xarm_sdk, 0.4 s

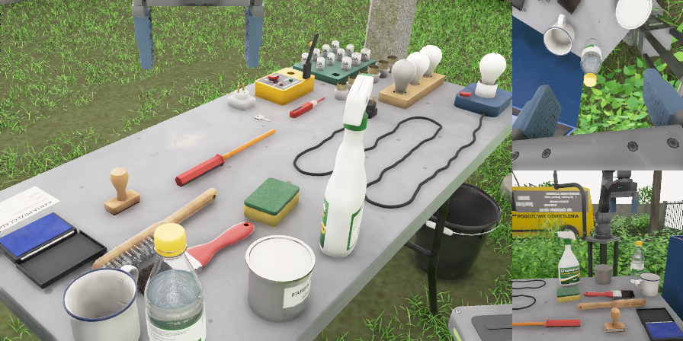R 268 330 367, -4 0 -100, 3 -100 0, 94. Camera -252 322 544, 85 -9 -52, -9 -100 3
arm.set_servo_cartesian([267.6, 329.9, 367.0, -179.8, 2.2, 1.9])
arm.set_gripper_position(850)

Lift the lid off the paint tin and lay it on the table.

arm.set_servo_cartesian([289.4, 317.0, 316.0, -179.9, 14.0, 11.4])
